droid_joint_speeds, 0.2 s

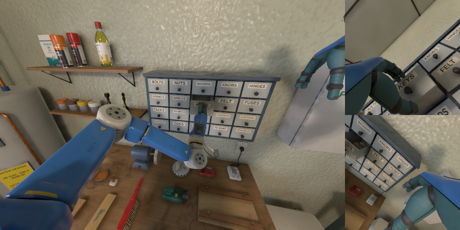R joints 106 76 -57 90 -89 97 -140, 562 -254 190, 0 0 -100, 100 0 0, 96, tips 15 -12 123, 21 106 124, 4 106 125. L joints 91 39 -104 102 -34 -103 118, 681 39 21, 100 8 0, 0 0 -100, 65, tips 15 -7 125, 21 -88 126, 4 -87 126. Torso joints 871. Camera 143 25 273, 85 26 -45, 29 -96 0

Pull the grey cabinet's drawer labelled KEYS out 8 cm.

[0.02, -0.02, 0.00, -0.03, 0.00, 0.01, -0.01, 0.00, 0.000, 0.000, 0.000, 0.000, 0.000, 0.000, 0.000, 0.000, 0.000, -0.11, 0.09, 0.14, 0.49, -0.19, -0.27, -0.36, 0.00, 0.000, 0.031, -0.003, 0.000, -0.025, -0.002, 0.000, -0.043, -0.002, -0.008]
